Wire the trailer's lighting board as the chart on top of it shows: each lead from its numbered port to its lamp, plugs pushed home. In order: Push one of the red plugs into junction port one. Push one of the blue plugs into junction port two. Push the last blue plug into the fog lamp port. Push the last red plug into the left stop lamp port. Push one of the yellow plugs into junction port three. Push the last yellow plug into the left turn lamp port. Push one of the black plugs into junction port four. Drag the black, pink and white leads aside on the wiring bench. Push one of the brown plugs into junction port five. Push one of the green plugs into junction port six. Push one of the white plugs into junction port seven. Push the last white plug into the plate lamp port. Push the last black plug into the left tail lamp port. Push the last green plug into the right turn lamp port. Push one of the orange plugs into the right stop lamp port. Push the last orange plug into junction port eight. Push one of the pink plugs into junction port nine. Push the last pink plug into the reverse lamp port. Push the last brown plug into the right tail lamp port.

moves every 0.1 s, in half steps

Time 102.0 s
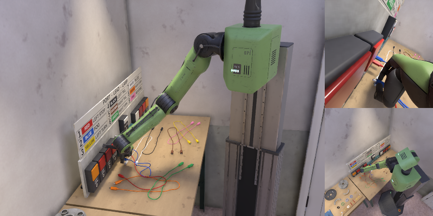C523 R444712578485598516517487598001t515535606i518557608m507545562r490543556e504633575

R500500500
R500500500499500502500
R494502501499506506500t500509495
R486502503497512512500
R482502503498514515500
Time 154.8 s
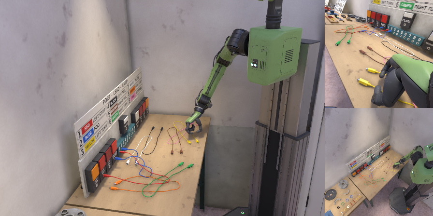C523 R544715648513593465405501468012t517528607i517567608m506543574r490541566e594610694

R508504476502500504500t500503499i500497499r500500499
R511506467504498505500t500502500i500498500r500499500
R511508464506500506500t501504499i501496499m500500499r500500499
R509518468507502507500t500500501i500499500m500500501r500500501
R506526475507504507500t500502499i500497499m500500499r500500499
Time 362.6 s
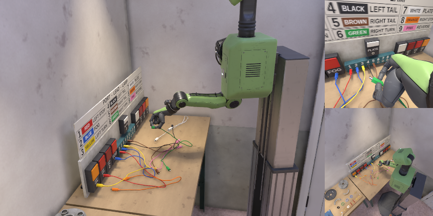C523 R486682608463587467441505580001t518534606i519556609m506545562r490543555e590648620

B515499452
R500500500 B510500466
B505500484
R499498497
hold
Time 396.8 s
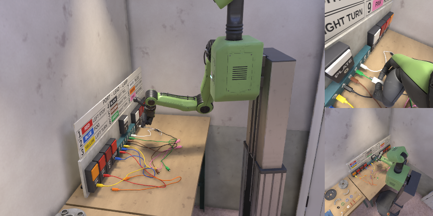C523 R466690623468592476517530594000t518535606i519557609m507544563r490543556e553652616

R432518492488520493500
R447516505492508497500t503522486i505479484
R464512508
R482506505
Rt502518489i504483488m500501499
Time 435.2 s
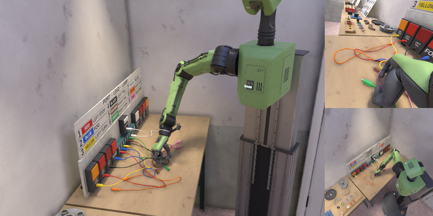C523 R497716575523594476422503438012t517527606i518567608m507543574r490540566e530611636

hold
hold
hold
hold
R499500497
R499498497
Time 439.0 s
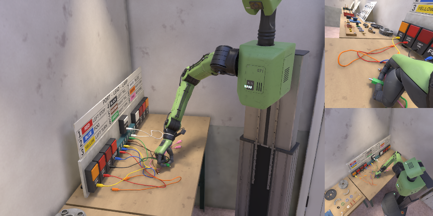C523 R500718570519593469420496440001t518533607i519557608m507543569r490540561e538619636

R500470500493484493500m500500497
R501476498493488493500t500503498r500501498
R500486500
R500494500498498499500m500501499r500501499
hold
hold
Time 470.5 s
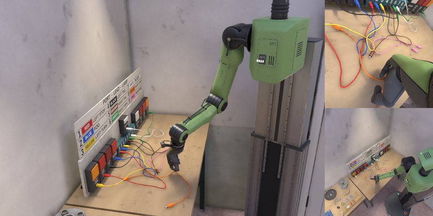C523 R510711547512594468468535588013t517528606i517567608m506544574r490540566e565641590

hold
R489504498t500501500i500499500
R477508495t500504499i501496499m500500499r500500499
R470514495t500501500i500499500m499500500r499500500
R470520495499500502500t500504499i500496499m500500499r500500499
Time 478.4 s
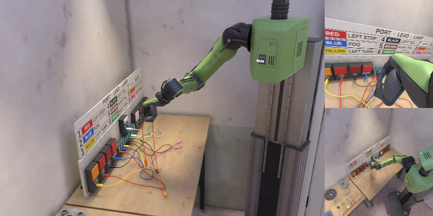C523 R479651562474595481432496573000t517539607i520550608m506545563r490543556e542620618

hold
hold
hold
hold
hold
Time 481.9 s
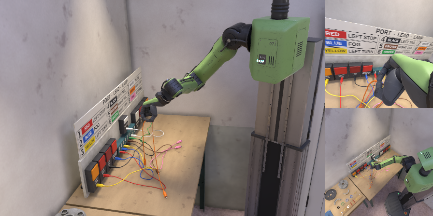C523 R479651562474595481432496573000t517539607i520550608m506545563r490543556e542620618

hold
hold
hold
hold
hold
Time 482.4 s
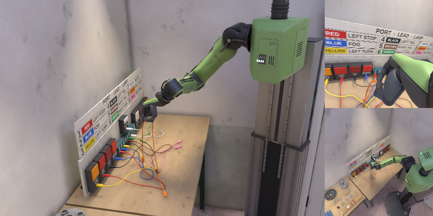C523 R479651562474595481432496573000t517539607i520550608m506545563r490543556e542620618

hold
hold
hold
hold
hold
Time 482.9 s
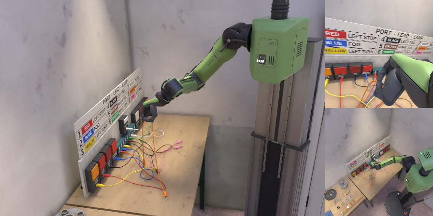C523 R479651562474595481432496573000t517539607i520550608m506545563r490543556e542620618

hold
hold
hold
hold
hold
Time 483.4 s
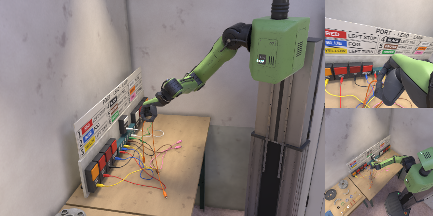C523 R479651562474595481432496573000t517539607i520550608m506545563r490543556e542620618

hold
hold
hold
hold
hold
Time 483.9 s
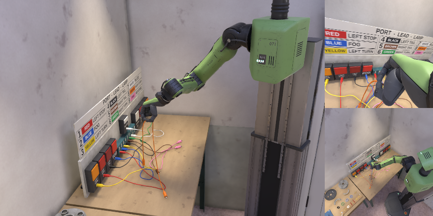C523 R479651562474595481432496573000t517539607i520550608m506545563r490543556e542620618

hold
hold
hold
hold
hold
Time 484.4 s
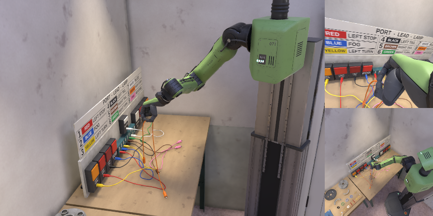C523 R479651562474595481432496573000t517539607i520550608m506545563r490543556e542620618

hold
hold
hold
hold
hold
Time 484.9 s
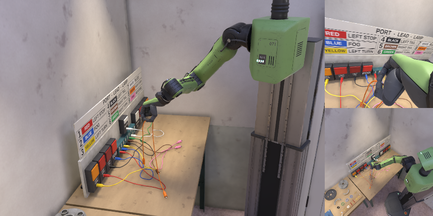C523 R479651562474595481432496573000t517539607i520550608m506545563r490543556e542620618

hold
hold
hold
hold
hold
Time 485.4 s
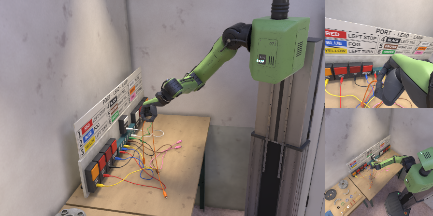C523 R479651562474595481432496573000t517539607i520550608m506545563r490543556e542620618

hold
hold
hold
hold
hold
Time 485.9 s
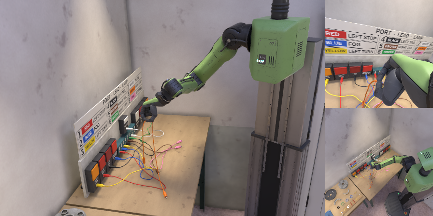C523 R479651562474595481432496573000t517539607i520550608m506545563r490543556e542620618

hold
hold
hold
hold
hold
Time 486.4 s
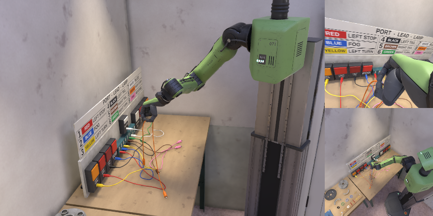C523 R479651562474595481432496573000t517539607i520550608m506545563r490543556e542620618

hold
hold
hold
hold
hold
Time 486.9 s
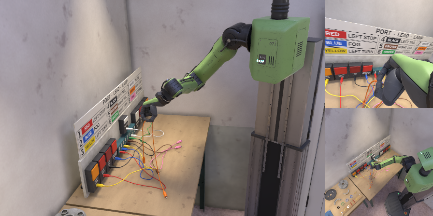C523 R479651562474595481432496573000t517539607i520550608m506545563r490543556e542620618

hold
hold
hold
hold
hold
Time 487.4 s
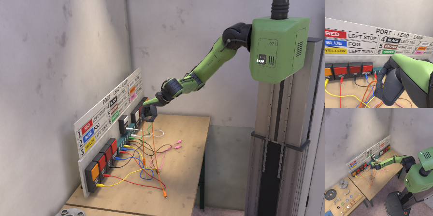C523 R479651562474595481432496573000t517539607i520550608m506545563r490543556e542620618

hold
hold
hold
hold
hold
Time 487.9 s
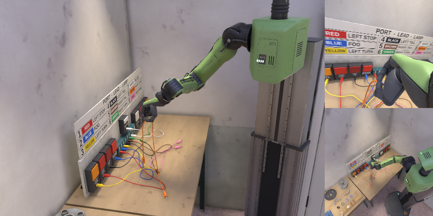C523 R479651562474595481432496573000t517539607i520550608m506545563r490543556e542620618

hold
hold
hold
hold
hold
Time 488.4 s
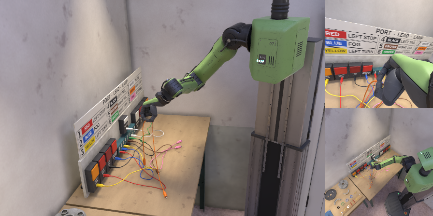C523 R479651562474595481432496573000t517539607i520550608m506545563r490543556e542620618

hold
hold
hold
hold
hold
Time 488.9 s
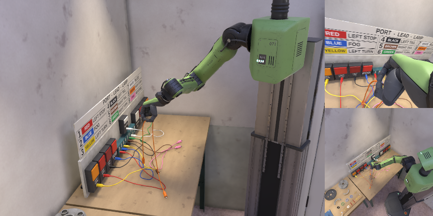C523 R479651562474595481432496573000t517539607i520550608m506545563r490543556e542620618

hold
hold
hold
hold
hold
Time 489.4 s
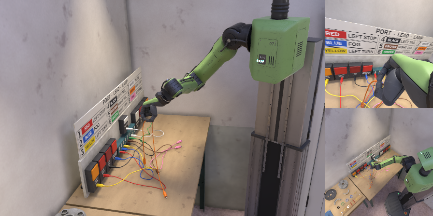C523 R479651562474595481432496573000t517539607i520550608m506545563r490543556e542620618

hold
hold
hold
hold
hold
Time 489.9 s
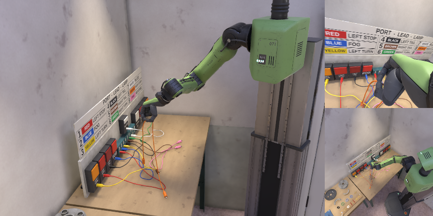C523 R479651562474595481432496573000t517539607i520550608m506545563r490543556e542620618

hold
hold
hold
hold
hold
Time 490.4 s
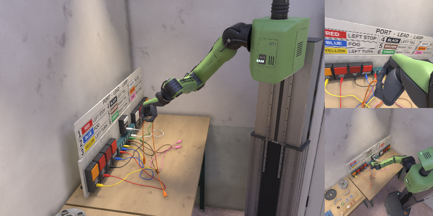C523 R479651562474595481432496573000t517539607i520550608m506545563r490543556e542620618

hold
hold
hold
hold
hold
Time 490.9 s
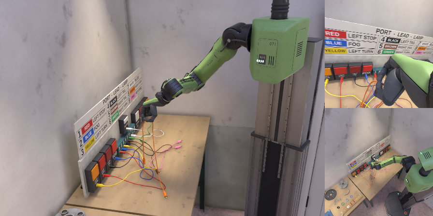C523 R479651562474595481432496573000t517539607i520550608m506545563r490543556e542620618

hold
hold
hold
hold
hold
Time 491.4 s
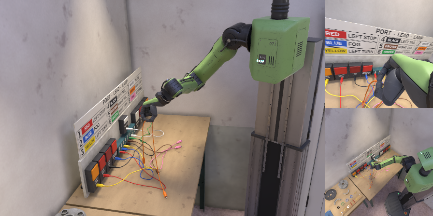C523 R479651562474595481432496573000t517539607i520550608m506545563r490543556e542620618

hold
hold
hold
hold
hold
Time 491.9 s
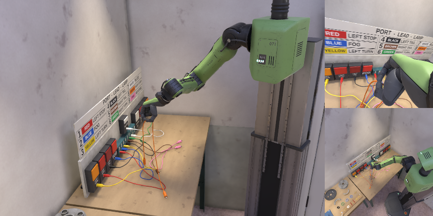C523 R479651562474595481432496573000t517539607i520550608m506545563r490543556e542620618

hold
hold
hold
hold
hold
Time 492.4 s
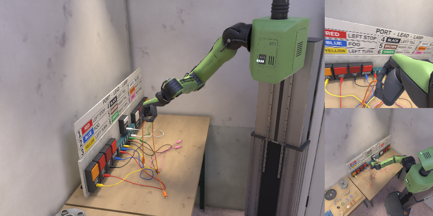C523 R479651562474595481432496573000t517539607i520550608m506545563r490543556e542620618

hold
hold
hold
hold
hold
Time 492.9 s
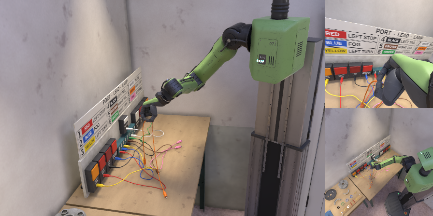C523 R479651562474595481432496573000t517539607i520550608m506545563r490543556e542620618

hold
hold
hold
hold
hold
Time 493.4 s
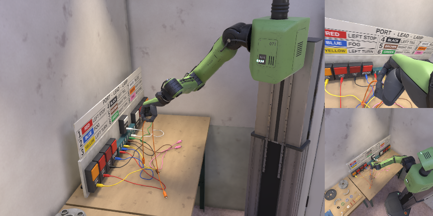C523 R479651562474595481432496573000t517539607i520550608m506545563r490543556e542620618

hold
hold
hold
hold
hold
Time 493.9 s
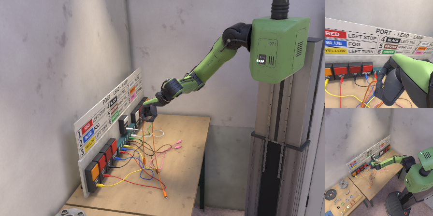C523 R479651562474595481432496573000t517539607i520550608m506545563r490543556e542620618

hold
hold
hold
R506494506503496502500
R514488511505494503500
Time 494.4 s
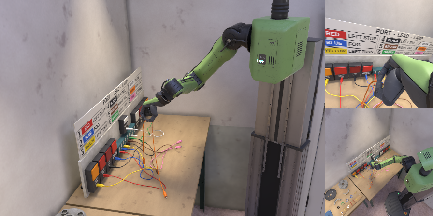C523 R479651563474595482431495572000t517539607i520550608m506545563r490543556e542620619

R526484519508490503500
R535486524511486502500
R543494525512486500500
R549502524511488497500
R552510523509490494500
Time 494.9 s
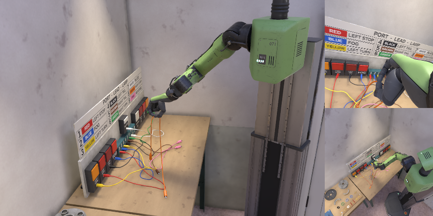C523 R489649569474596487424488563000t517539607i520550608m506545563r490543556e543612630

R551518520507492493500
R549522519504496490500
R548524521505498489500
R548528521505500489500
R546530521502502489500
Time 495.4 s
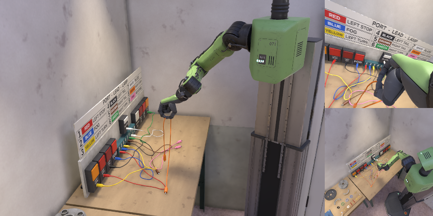C523 R503655576483598491420492560000t517539607i520550608m506545563r490543556e549609637

R546530521502504489500
R544532523502504489500
R540534523502506489500
R537536523500510488500
R536540525500512488500
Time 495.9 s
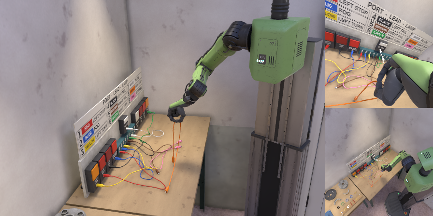C523 R514664582493599493423499564000t517539607i520550608m506545563r490543556e558609641

R533542526502512489500
R531542526501514491500
R529544525501516491500
R529546525501516491500
R527546524500516493500
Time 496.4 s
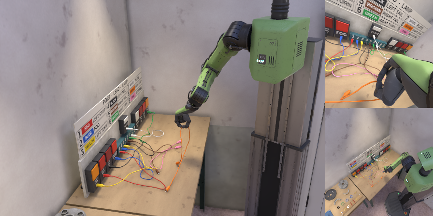C523 R523676590501600494433505574000t517539607i520550608m506545563r490543556e567612641

R527546524500518493500
R527546524500518493500
R526544526501516494500
R526546526501516494500
R526546526501516494500
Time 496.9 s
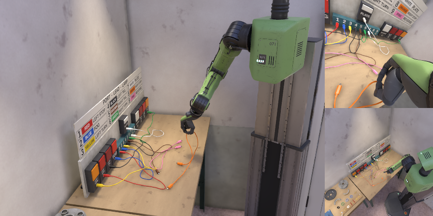C523 R531689597506600493446509584000t517539606i520550608m506545563r490543556e576615640

R526546526501516494500
R526546526501516494500
R525546525500516496500
R523546524502516497500
R522546525502516497500
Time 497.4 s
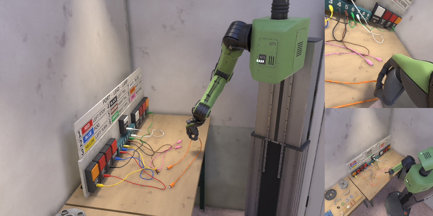C523 R538702604510599494460510591000t517539606i520550608m506545563r490543556e582618638

R522546525502516497500
R522546528502516497500
R521546530504514498500
R521546527504514498500
R518540523504512498500
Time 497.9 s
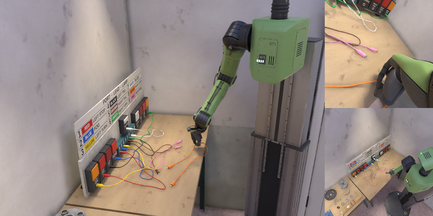C523 R544715612512599495474508596000t517539606i520550608m506545563r490543556e586622634

R515532521503510499500
R513524517502508501500
R510518511500504500500
R504510505501502498500
hold
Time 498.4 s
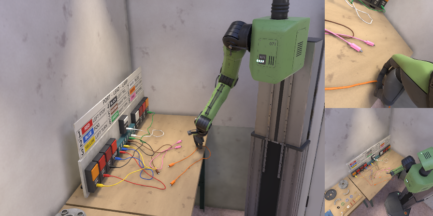C523 R547721616512599495480507598000t517539606i520550608m506545563r490543556e587624632

hold
hold
R501496510500496500500
R502494523500490500500
R500494538501484498500
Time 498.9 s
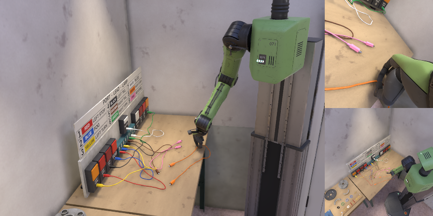C523 R547720618513599496477507597000t517539606i520550608m506545563r490543556e587622633

R500492549502478497500
R501492559501472494500
R499492566501468494500
R500494568503468492500
R501500567501470491500
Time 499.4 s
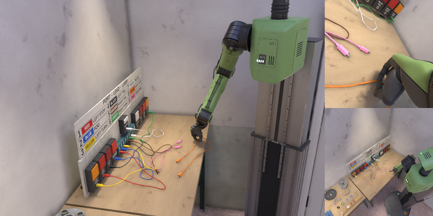C523 R547719634519598502453508588000t517539606i520550608m506545563r490543556e585612643

R501506567501472491500
R499508566502474489500
R499508558504476490500
R498506548503482492500
R500504538500488496500
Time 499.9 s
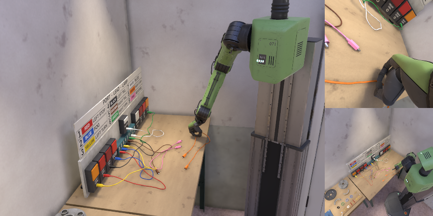C523 R547721651527596509435511575000t518539606i520550608m506545563r490543556e583607647

R500502526499492497500
R499502513501496498500
hold
hold
R500498500
hold
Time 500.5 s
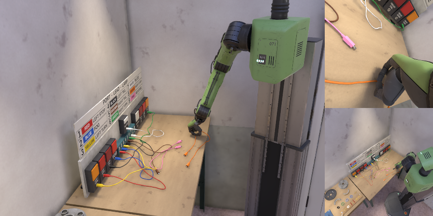C523 R547721655528596510432512572000t518539606i520550608m506545563r490543556e582606647

Rt501505496i500497496m500500503r500499502
Rt500496500i498508499m500499506r500499505
Rt500489501i498515500m500499510r500498509
Rt500487503i498515501r500498508
Rt500490502m500500505r500499505
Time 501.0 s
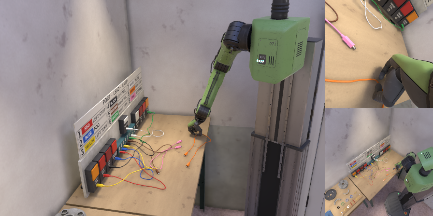C523 R547721655527596510432512572008t517530607i518564608m506543572r490541564e582606648

Rt500497499i500503500m500500502r500500502
Rm500500502r500500501
Rm500500501
hold
R500496500
R500480500500498500500
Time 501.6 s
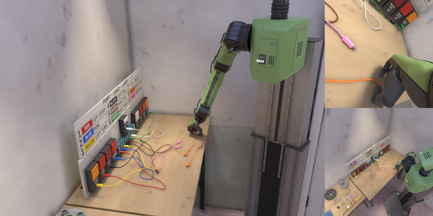C523 R547720655527596510432512572013t517527606i518567608m506543574r490540566e582606648

R499460497501498503500
R497444482500494500500
R493436458498486499500
R488444429496476495500
R485456403494468491500
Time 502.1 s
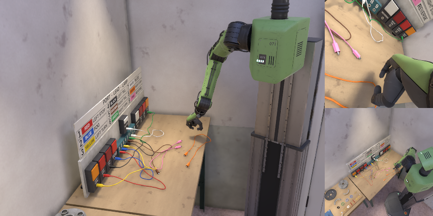C523 R545706643527595512422514561013t517527606i518567608m506543574r490540566e577594654

R486462390489462491500
R489462389486460491500
R491460390484458492500
R494458393483456494500
R498454395482454496500
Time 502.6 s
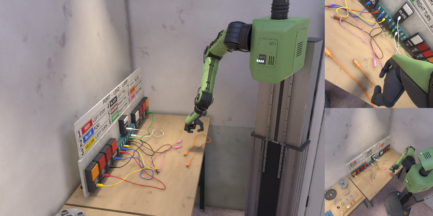C523 R542694613529595511406526524013t517527606i518567608m506543574r490540566e571592654

R498450397481454497500
R501448401479454499500
R502448409481456500500
R505456425485464502500
R505466444487472501500
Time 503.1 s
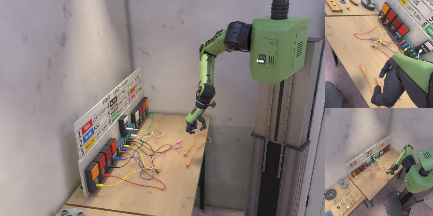C523 R542681589525596507405526482013t517527606i518567608m506543574r490540566e564589654

R503480469493484500500
hold
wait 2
R500500500500500500500
B500500499
B502500491
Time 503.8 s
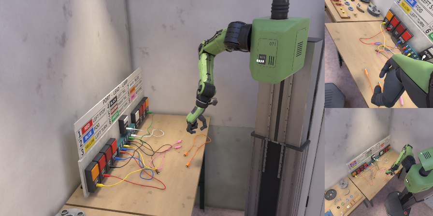C523 R542679587525597506406526477013t517527606i518567608m506543574r490540566e562589654

B506500477
B510500462
B513499449
B516499439
R499500502 B517499433
